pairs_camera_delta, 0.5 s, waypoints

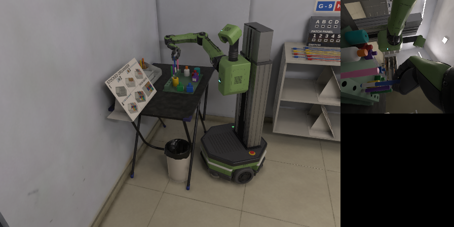R 33 -437 2116, -20 93 -32, 76 -5 -64, 9, tips 15 35 124, 24 58 125, 6 60 124, -10 42 56. Base. Camera 1628, -6 -85 -53

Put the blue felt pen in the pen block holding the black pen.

position x=-40 y=-37 z=-17 rotation rx=+7.6 ry=+15.1 rz=+5.2 grip=-9 thumb thumb_x=+1 thumb_y=+13 thumb_z=-5 index index_x=-2 index_y=-7 index_z=-3 middle middle_x=+0 middle_y=-5 middle_z=-2 ring ring_x=+0 ring_y=+0 ring_z=+0 | base forward=+0 left=+0 turn_left=+0.1
